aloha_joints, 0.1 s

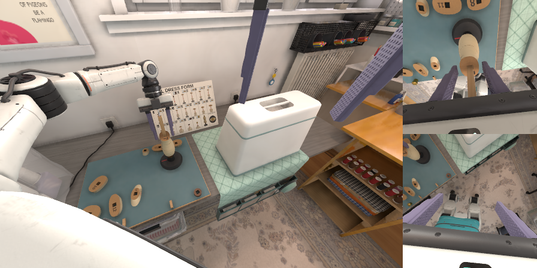R joints 140 15 -101 84 -42 99 -112, 370 -36 516, 0 0 -100, 0 -100 0, 128. L joints 90 50 -95 68 111 -96 59, 482 328 212, -29 -25 -92, 66 -75 0, 60. Torso joints 387. Base. Camera 146 28 629, 67 25 -70, 35 -94 0
[1.563, 0.868, -1.663, 1.179, 1.939, -1.681, 1.031, 0.46, 2.450, 0.264, -1.762, 1.465, -0.737, 1.726, -1.959, 1.00, 0.387, 0.000, 0.000, 0.000]

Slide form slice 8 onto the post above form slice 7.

[1.568, 0.857, -1.658, 1.139, 1.937, -1.694, 1.005, 0.46, 2.450, 0.264, -1.762, 1.465, -0.737, 1.725, -1.959, 1.00, 0.387, 0.000, 0.000, 0.000]
